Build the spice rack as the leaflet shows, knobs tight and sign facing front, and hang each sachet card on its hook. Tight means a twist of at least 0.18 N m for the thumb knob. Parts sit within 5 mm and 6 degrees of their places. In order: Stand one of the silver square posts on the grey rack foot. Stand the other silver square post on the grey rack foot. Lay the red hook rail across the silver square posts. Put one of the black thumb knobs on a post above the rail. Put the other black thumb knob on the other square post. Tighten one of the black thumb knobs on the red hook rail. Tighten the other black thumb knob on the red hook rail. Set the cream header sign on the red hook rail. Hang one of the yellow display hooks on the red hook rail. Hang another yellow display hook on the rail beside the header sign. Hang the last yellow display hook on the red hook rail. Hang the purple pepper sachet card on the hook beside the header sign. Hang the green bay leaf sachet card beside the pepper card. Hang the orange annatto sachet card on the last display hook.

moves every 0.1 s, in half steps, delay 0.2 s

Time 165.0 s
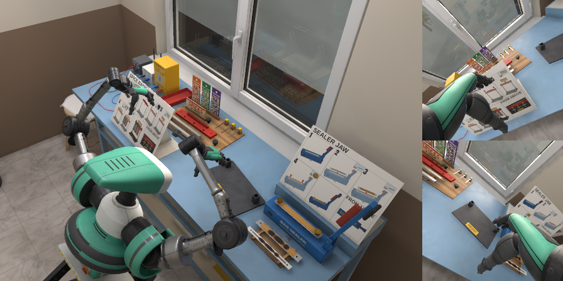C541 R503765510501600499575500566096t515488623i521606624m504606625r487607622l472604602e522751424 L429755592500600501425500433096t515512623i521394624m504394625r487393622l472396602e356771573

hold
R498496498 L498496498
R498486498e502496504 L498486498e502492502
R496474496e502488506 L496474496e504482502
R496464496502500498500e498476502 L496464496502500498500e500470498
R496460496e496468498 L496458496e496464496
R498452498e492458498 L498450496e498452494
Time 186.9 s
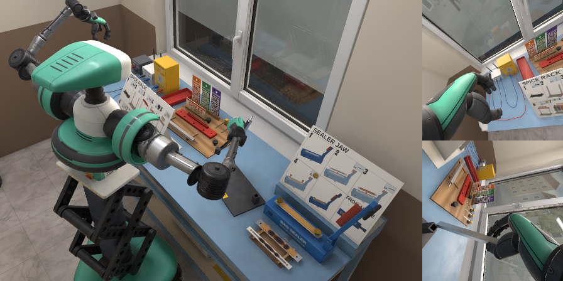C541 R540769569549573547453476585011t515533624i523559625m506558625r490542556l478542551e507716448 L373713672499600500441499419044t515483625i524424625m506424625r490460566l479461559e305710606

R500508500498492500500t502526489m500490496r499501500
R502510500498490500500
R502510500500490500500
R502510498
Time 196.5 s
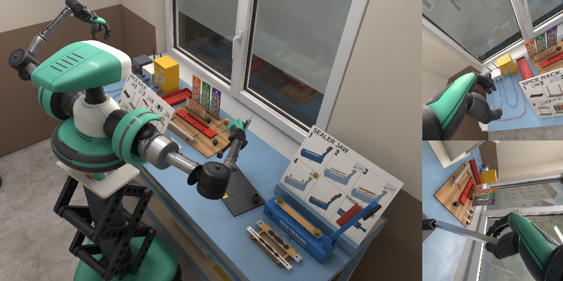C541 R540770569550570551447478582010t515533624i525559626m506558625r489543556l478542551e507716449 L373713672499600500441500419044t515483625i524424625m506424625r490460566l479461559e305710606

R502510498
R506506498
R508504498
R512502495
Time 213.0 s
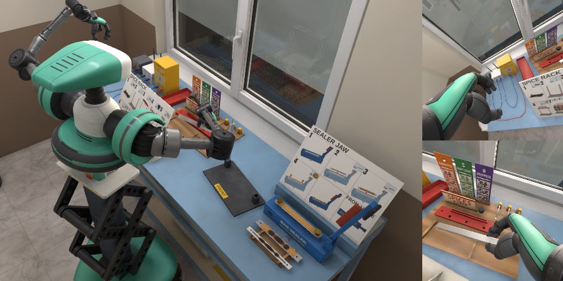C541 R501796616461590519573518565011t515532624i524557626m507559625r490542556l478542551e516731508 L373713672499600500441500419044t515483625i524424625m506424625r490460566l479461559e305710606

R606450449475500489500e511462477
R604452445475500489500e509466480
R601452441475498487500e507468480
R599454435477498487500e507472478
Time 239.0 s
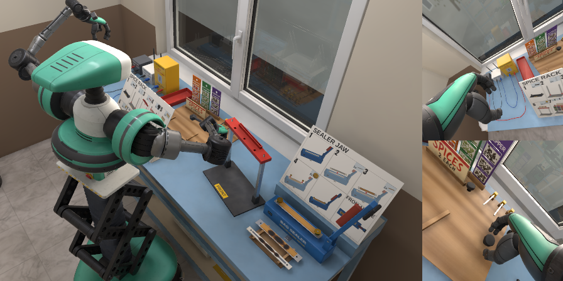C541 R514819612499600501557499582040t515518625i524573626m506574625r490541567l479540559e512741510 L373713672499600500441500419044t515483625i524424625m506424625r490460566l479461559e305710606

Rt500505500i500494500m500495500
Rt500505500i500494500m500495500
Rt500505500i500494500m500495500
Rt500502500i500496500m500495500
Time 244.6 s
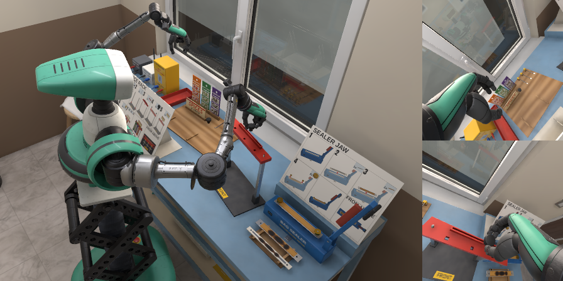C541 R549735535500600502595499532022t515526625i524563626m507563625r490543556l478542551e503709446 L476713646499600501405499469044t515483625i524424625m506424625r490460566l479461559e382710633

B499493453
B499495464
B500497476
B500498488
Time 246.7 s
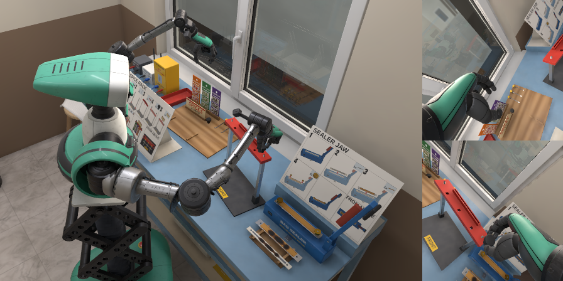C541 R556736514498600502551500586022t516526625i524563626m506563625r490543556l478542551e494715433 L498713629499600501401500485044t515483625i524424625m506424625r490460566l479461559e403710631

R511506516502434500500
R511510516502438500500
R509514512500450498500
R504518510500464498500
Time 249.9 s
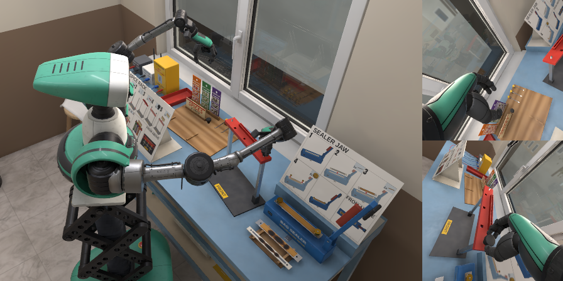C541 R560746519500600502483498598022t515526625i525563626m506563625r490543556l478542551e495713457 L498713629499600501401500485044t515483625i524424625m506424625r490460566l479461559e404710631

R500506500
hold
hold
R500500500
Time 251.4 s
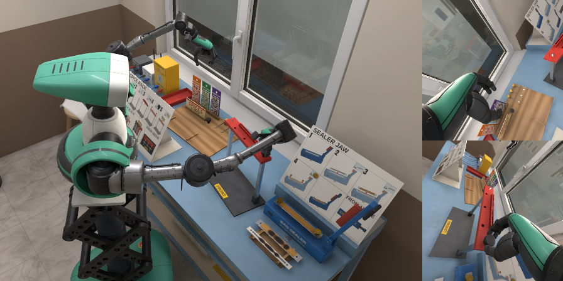C541 R560747519500600502483498598022t515526625i524563626m506563625r490543556l478542551e495714457 L499721632499600501401499485044t515483625i524424625m506424625r490460566l479461559e399709631

L512620536
L514620535
L514620537500498498500
L514622537
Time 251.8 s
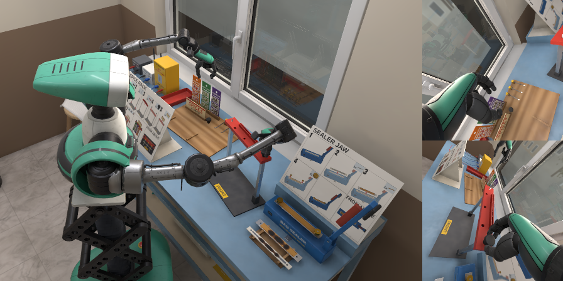C541 R560747519500600502483498598022t515526625i524563626m506563625r490543556l478542551e495714457 L501744638499600501401499485044t515483625i524424625m506424625r490460566l479461559e394707630

L512622537
L512622536
Rt502516496i498488496 L514620535
L514622535
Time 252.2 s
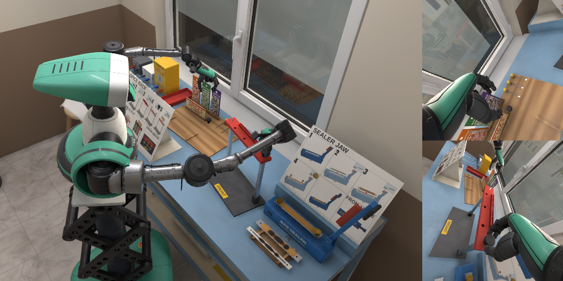C541 R560747519500600502483498598022t515526625i524563626m506563625r490543556l478542551e495714457 L504769646499600500401499485044t515483625i524424625m506424625r490460566l479461559e398711631

L514622535
L514620533
L511608532
L511594528
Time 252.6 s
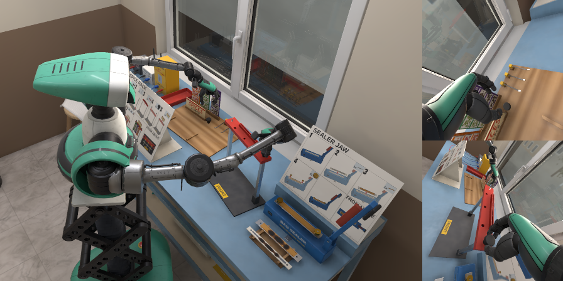C541 R560747519500600502483498598022t515526625i524563626m506562625r490543556l478542551e495714457 L506793653499600500401499485044t515483625i524424625m506424625r490460566l479461559e406720631

R500500498 L507568520
L507544512
L502520506
hold
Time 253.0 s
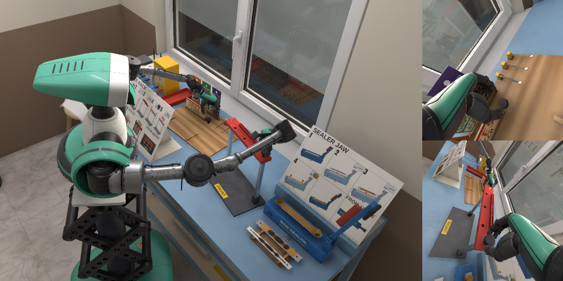C541 R560747519500600502483498598022t515526625i524563626m506562625r490543556l478542551e495714456 L508810658499600500401499485044t515483625i524424625m506424625r490460566l479461559e412728629

Lm500500501
Lm500500501
hold
hold
L500514498t500496500i500503500m500503500e508500500
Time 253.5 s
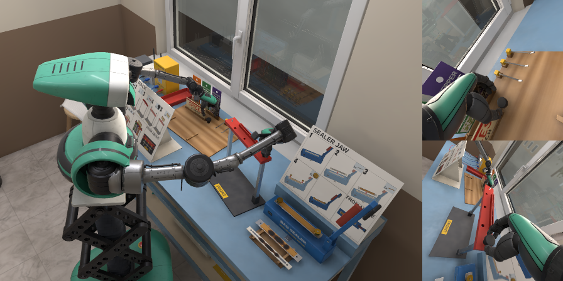C541 R560747519500600502483498598022t515526625i524563626m506562625r490543556l478542551e495714456 L508812658500600501401500485043t515483625i524424625m507424626r490460566l479461559e413728629

L498526498498500500500t500494500i500505500m500506500
L498534496
L496534498t500495500i500505500m500506500
L498526496t500495500i500505500m500506500
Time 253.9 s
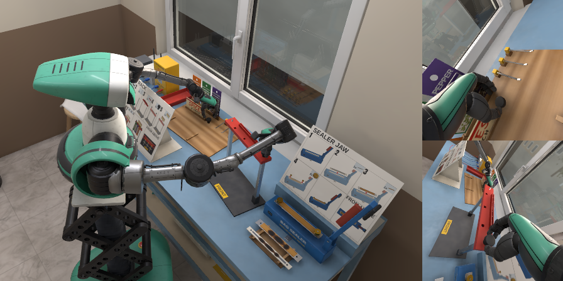C541 R560747519500600502483498598022t515526625i524563626m506562625r490543556l478542551e495714456 L507816658499600500401499485034t515478625i524428625m507429626r490460566l479461559e414729629

L498516500t500495500m500506500
Lt500495499i500505500m500506499
Lt500499499i500505500m500501499
Li500505500
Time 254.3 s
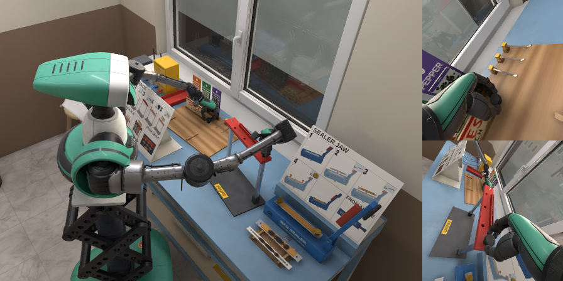C541 R560747519500600502483498598022t515526625i524563626m506562625r490543556l478542551e495714456 L507820657500600500401500485025t515474625i524433625m507435626r490460566l479461559e415731628

Lt500494499i499501500m500503499
L500492500t501487498i499502499m499506499r500500498l500500498
L500482500t501489498i499501499m500505499r500500497
L500470500i500504498l501500497
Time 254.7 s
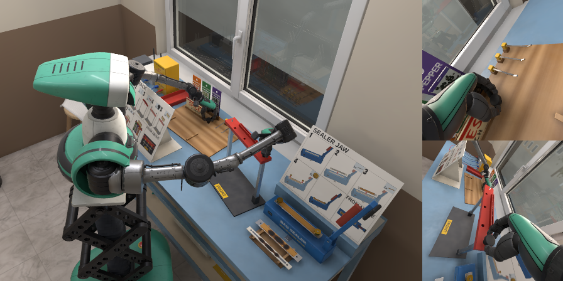C541 R560747519500600502483498598022t515526625i524563626m506562625r490543556l478542551e495714456 L507820657499600500401499485023t515473624i524434626m506436625r490460565l479461559e415731628

L500462500t500490498m500506498r500500497
L500458500r500500497l501499498
L500464500l500500498
L500478500i499504499r500500497l500500498
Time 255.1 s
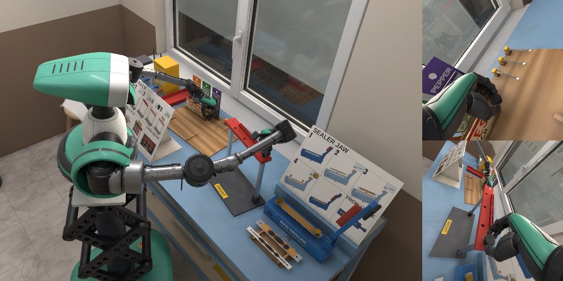C541 R560747519500600502483498598022t515526625i524563626m506562625r490543556l478542551e495714456 L507813657500600500401500485023t515472625i524434625m507436626r491460562l479461556e413728629

L500492500
Lr500499497l500499498
hold
L500498498
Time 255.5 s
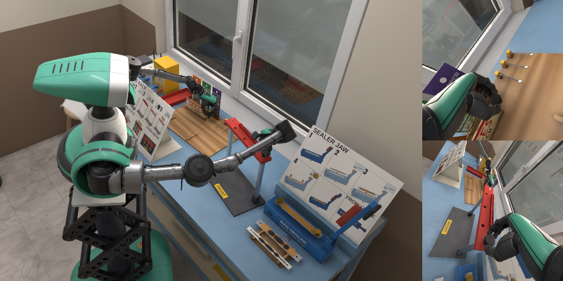C541 R560747519500600502483498598022t515526625i524563626m506562625r490543556l478542551e495714456 L507810657500600500401500485023t515472625i524434625m506436626r491460558l479460553e412726630

L504490490500498500500m500506497r499499499l500499498
L507478478500494500500
L514458455502490500500
L521438437502486500500t500490497r500499499l500499499
L528420421502480502500t500488497i499505499m499507498
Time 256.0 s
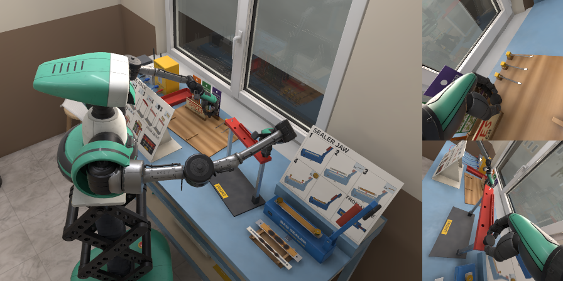C541 R560747519500600502483498598022t515526625i524563626m506562625r490543556l478542551e495714456 L508808655500600500402500482023t515473625i524434625m507436625r490459557l478459551e410724630

L532412410500478502500t500487496r500499499
L534408406500476500500t500486496i499506499m499508497r500499499
L534408406500476500500m500508497
L534410404502478502500
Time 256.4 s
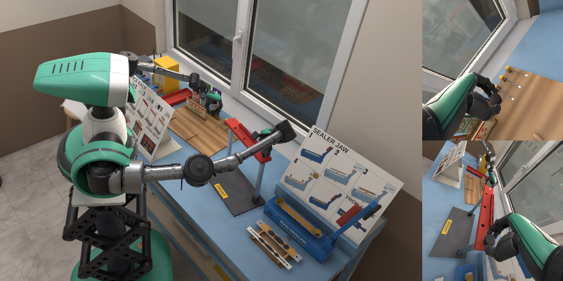C541 R560747519500600502483498598022t515526625i524563626m506562625r490543556l478542551e495714456 L514791638499600501405500470022t515472624i524434625m506436625r490458556l478458551e409720631

L534410404502478502500
L534410404500478502500e566510489
L532410402500478502500e575508485
L529414399500478502500e585506478
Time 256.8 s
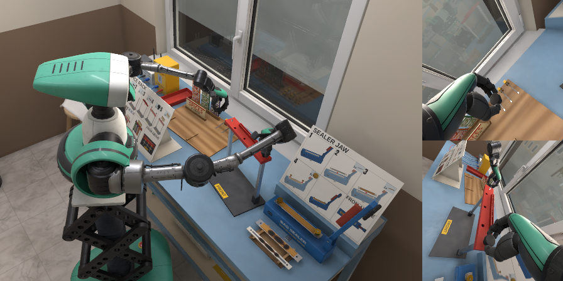C541 R560747519500600502483498598022t515526625i524563626m506562625r490543556l478542551e495714456 L521773619500600503411501454022t515472624i524434625m506436625r490457556l478458550e418722630

L525418397500478502500
L523422393500478504500
L519426391502478504500
L517432391502480504500
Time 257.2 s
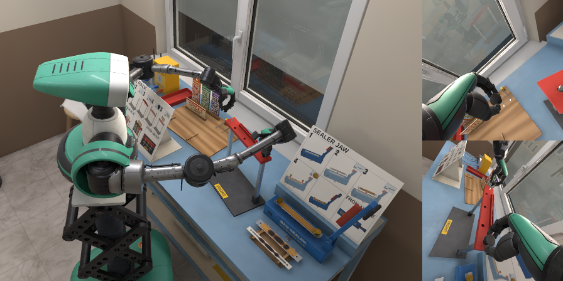C541 R560747519500600502483498598022t515526625i524563626m506562625r490543556l478542551e495714456 L526755599499600503420501441022t515472624i524434625m506436625r490457556l478458550e436723624

L513442399502482502500
L510462419500486502500e568472451
L507482442500490502500e543468468
Rt501516496i497488496 L505498470500494502500e521476483
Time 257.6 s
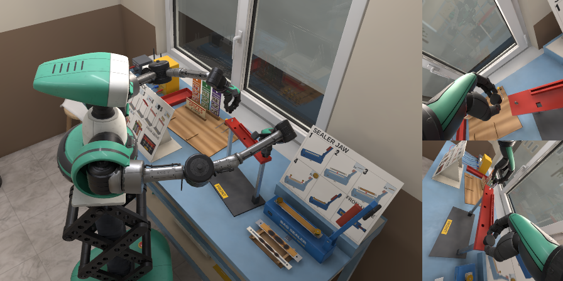C541 R560747519500600502483498598022t515526625i524563626m506562625r490543556l478542551e495714456 L530742578498600504429501430022t515472624i524434625m506436625r490457556l478458550e454720613

L501508488e508490494
L502508498e500496500
L500504500e498498502
hold
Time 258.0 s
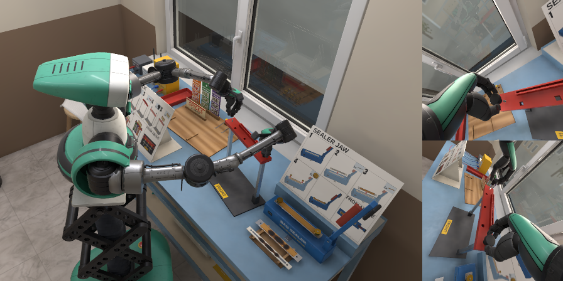C541 R560747519500600502483498598022t514526625i523563626m506562625r490543556l478542551e495714456 L530742572497600504432501427022t515472624i524434625m506436625r490457556l478458550e456717611

hold
hold
L500500500500500498500
L500504500
L500508500500500496500
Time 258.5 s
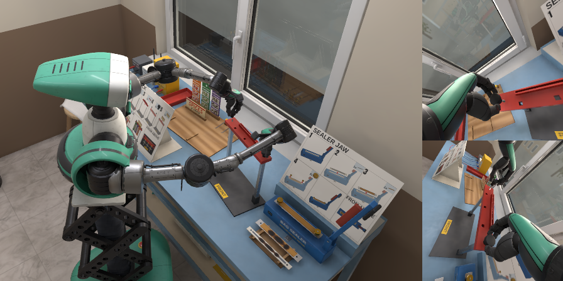C541 R560747519500600502483498598022t514526625i523563626m506563625r490543556l478542551e495714456 L530742572497600504431501427022t515472624i524434625m506436625r490457556l478458550e456717611

L502510500500500496500
L502510498500500496500
L500510498
L500510500500500498500
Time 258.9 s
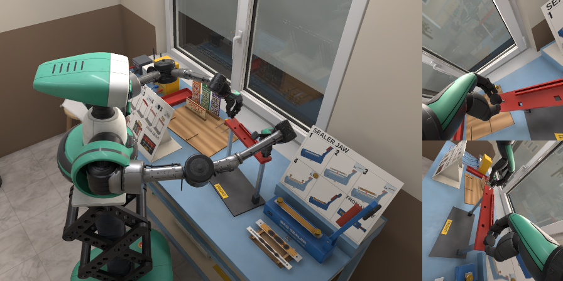C541 R560747519500600502483498598022t514526625i523563626m506563625r490543556l478542551e495714456 L531744572499600504431502427022t515472624i524434625m506436625r490457556l478458550e456718611

L500510500
L500510500
L500510500
L500508500
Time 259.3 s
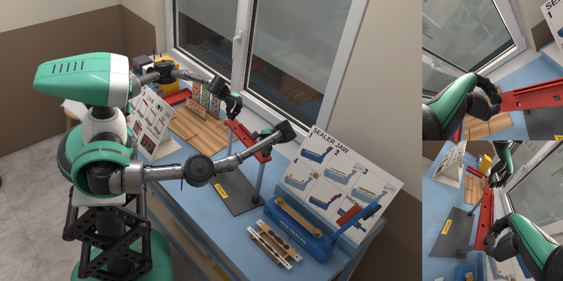C541 R560747519500600502483498598022t514526625i523563626m506563625r490543556l478542551e495714456 L531746572501600504431503427022t515472624i524434625m506436625r490457556l478458550e455719612

L500506500
L500504500
hold
Lt499487497m500509496
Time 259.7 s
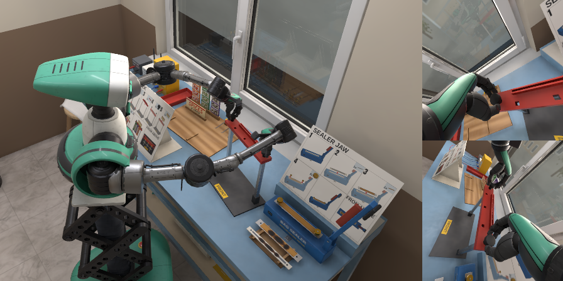C541 R560747519500600502483498598022t514526625i523563626m506563625r490543556l478542551e495714456 L531748572501600504431503427022t515472624i524434625m506436625r490457556l478458550e455720612

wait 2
R502500500498526500500t503517496m500494498 L500502500500526500500t499485496i499507498
R502500500498554500500t503518495m500494497 L500502502500552500500t500484495m499509496
R500500498500570500500t503519495i498487496 L498502502500568500500
R498500498502584500500 L498502502498580500500
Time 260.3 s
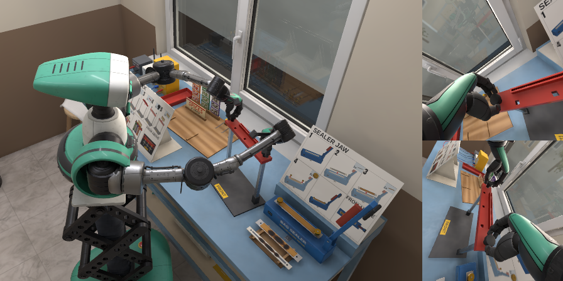C541 R560747519501600501500499600022t514526625i523563626m506562625r490543556l478542551e495717449 L531748572501600504420503440022t515472624i523435625m506437625r490457556l478458550e451720615

R500500500502596500500 L498502502498596500500e432498543
R500500500500604500500 L500502502500604498500
R498500502500606500500 L500502502500606498500
R498500502502608500500e502478500 L500502504498606498500
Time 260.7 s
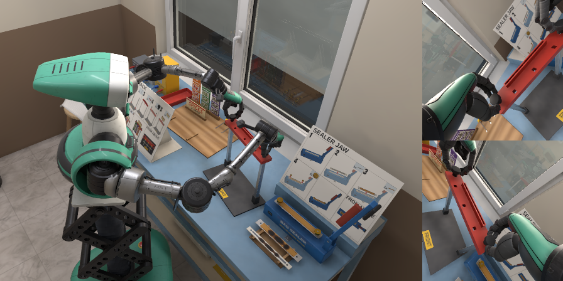C541 R560747519502600501560499580022t513526625i523563626m506563625r490543556l478542551e494720435 L531748572502600503400502498021t515472624i523435625m506437625r490457556l478458550e440720622

R500500502502608500500 L502500504498606498500
R500500502500608500500 L502500504498606498500
R500500502498608500500 L502500502498606498500
R500500502498608502500t505519495 L502500500498606498500
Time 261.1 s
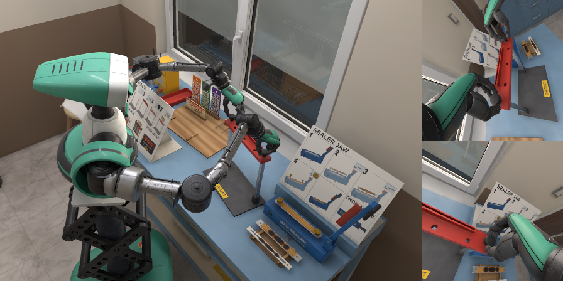C541 R559747519502600501600498509022t513526625i523563626m506563625r490543556l478542551e495717439 L531748573503600500430502572021t515472624i523434625m506437625r490457556l478458550e439721623

R500500502498608502500e499478608 L502500500498606500500e572500453
R498500502498610502500 L502500500498606500500
R496500502498604502500 L502500498498600500500
R494500502498570502500e478476593 L502500498498568500500
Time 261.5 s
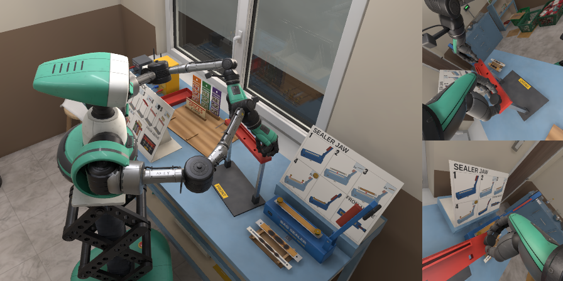C541 R560747519502600500584498446022t513526625i523563626m506563625r490543556l478542551e495713459 L531748573502600498487502599021t515472624i523434625m506437625r490457556l478458550e452722614

R496500500498532500500 L500498498500530500500
R496498498 Lt499485496m500510496
hold
Rt505518495i498488496m500494498 Lm500509496
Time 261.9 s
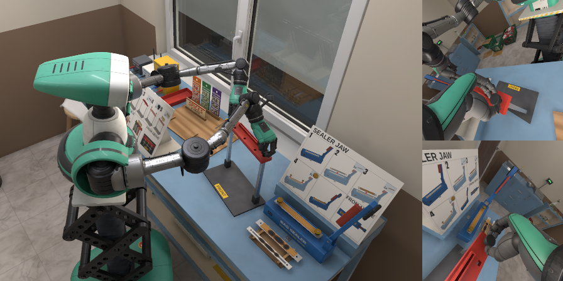C541 R560747519502600498563498422022t514526625i523563626m506563625r490543556l478542551e492710471 L531748573502600497517503598021t515472624i523434625m506436625r490457556l478458550e459721607

R500500502500496502500t502509498i499494498m500497499 L500500500500496500500t499493498i500503499m500505498
R500500502500490502500t499500500i499500500m500501500 L500500500500490500500t501500500i500499500m499500500
R500500500500462500500t500499500i500501500 L498500500500462500500t500501500m500499500
R500500498502424500500t500498500i500502500m500502500 L498500500502424502500t500501500i500498500m500498500
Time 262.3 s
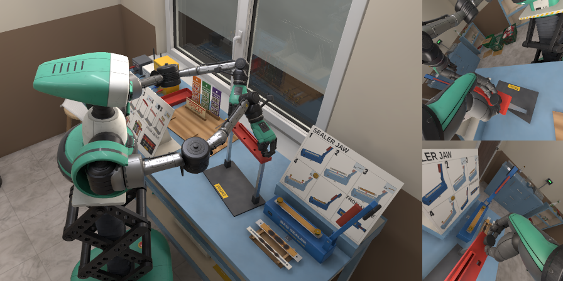C541 R560747519501600498565498424023t514525625i523564626m506563625r490543556l478542551e492710470 L531748573502600497514503599023t515473624i524434625m506436625r490457556l478458550e459721608

R500500496502396500500t500498500i500502500m500502500 L498500500502396502500t500502500i500498500m500498500e415506568
R500500496500384502500t499497500i500503500m500503500 L498498498502384502500t500503500i500497500m500497500
R500498498500382502500t500496499i500506499m500505500r500499502l500499501e499514392 L498498498500382500500i500497500m500497500
R500498500502384500500t501498499m500505500r500498506l501498505 L498500498498382500500i500499500r500500501
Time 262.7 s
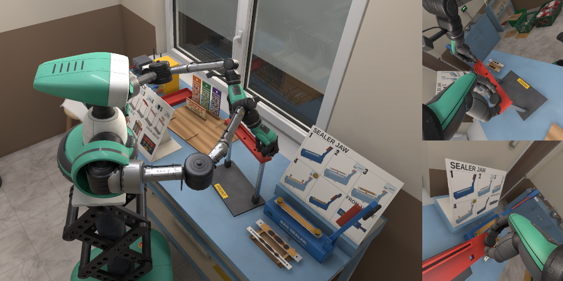C541 R560747519501600499598498478029t514523625i523566626m506566625r490543556l478542551e496714449 L531748573502600500453500588028t515475624i524431625m505433625r490457556l478458550e445722619

R502500500502386500500t501501499r500498505l500499504 L500500498498384500500m500498500r500501502l500501501
R502500500502386502500t501502500i500501500r500497504l501499503 L500500498500386500500m501498500r500502506l501502505
R502500498502386502500r500499505l501498503 L502500498500386500500i500499500r500501504l500502504
R504498498502388500500l501498503 L502498500500388500500i500499500r500502504l501502506
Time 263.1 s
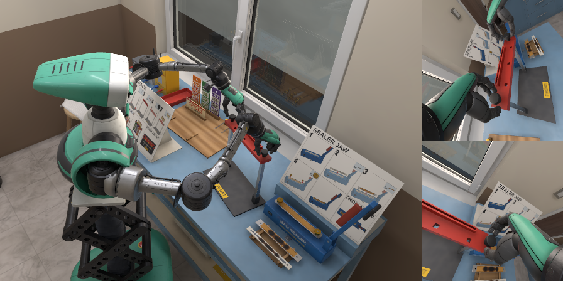C541 R559747519501600499583500555035t515522624i523571625m506571625r490541561l478540555e494717435 L531748573501600501404501527031t515477624i524430625m506430625r490458558l478459552e437720624

R502500500502392500500 L502498500500392502500r500501505e555492469
R500500502502402502500l500500501 L502498500500402502500l501501504
R500500502502410502500r500500501l500501501 L502500500502408502500r500499503l500500502
R500500502502426500500 L498500500502426502500r500500502
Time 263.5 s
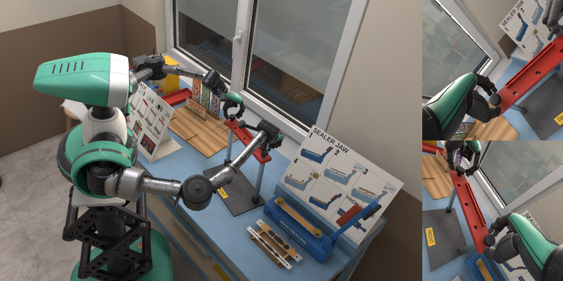C541 R560747519500600500524500597034t515522624i523571625m506571625r490540565l479538558e495719442 L531748573501600499411500454032t515477624i524429625m506430625r490460564l479461558e447719618

R498498502500456500500l500501501 L498498500502458502500l500500501
hold
hold
L498500498502500500500
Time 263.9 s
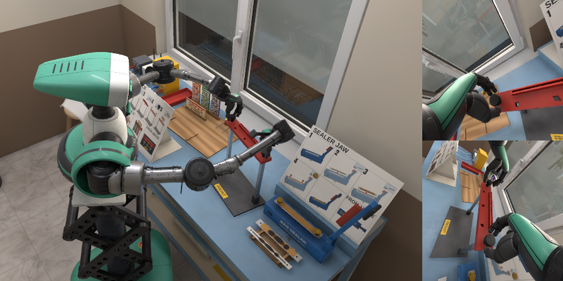C541 R560747519500600500489500599034t515522624i523571625m506571625r490540566l478539559e495715454 L531748573500600500432500427033t515477624i524429625m506430625r490460566l479461560e454719613

L500500498
L500500498500500500500
hold
hold
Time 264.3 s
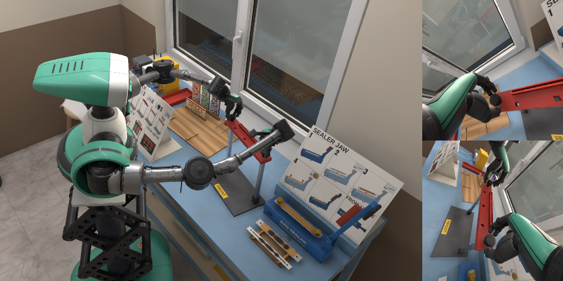C541 R560747519500600500489500599034t515522624i523571625m506571625r490540566l478539559e495715454 L531748573500600500432501427033t515477624i524429625m506430625r490460566l479461560e454719613

R498500502
hold
hold
hold
R500498500500506500500t500504500i500496500m500496500 L500500500500506500500t500496500i500504500m500504500
